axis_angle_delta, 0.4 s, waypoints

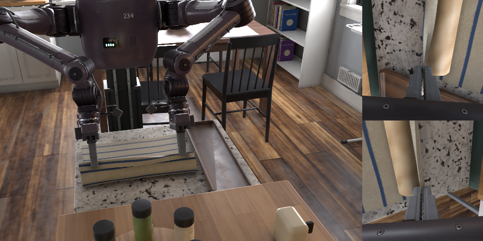R 543 -133 74, 44 0 -90, 90 0 44, 2. L 544 139 74, 44 0 -90, -90 0 -44, 3. Base. Camera 1536 -77 727, -86 19 -47, 22 98 -1

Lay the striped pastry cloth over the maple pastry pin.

right position: -4.2 0.0 -1.7; rotation: 0.01 -1.00 0.00 11.6; gripper: 0.5
left position: -4.1 0.1 -1.6; rotation: 0.01 -1.00 0.00 11.8; gripper: 0.5
base: 0.0 0.0 0.0
